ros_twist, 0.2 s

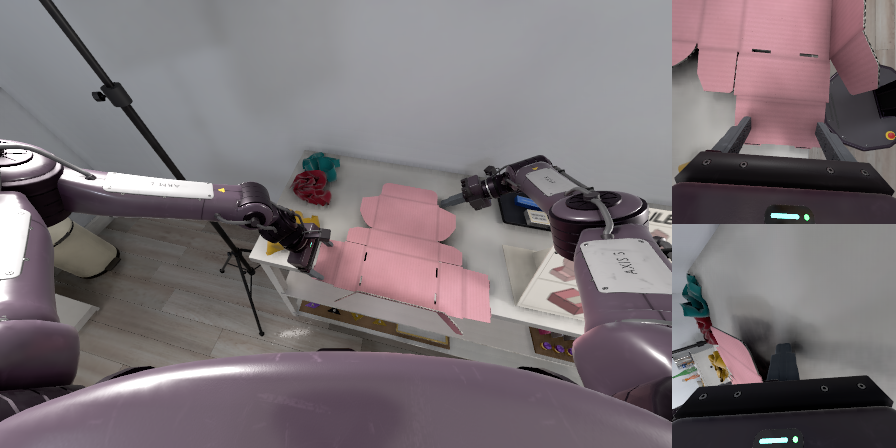R 635 -378 21, 17 68 -71, -18 -69 -70, 0. L 419 34 24, 3 -45 -89, -96 25 -16, 90. Base. Head 0 54. Camera 128 -1 611, 58 0 -82, 0 -100 0

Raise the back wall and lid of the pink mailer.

right_twist: {linear: {x: 0.000, y: 0.000, z: 0.000}, angular: {x: 0.00, y: 0.00, z: 0.00}}
right_gripper: {position: 0.000}
left_twist: {linear: {x: 0.000, y: 0.000, z: 0.000}, angular: {x: 0.00, y: 0.00, z: 0.00}}
left_gripper: {position: 0.090}
cmd_vel: {linear: {x: 0.000, y: 0.000}, angular: {z: 0.00}}
head: {pan: 0.00, tilt: 0.00}
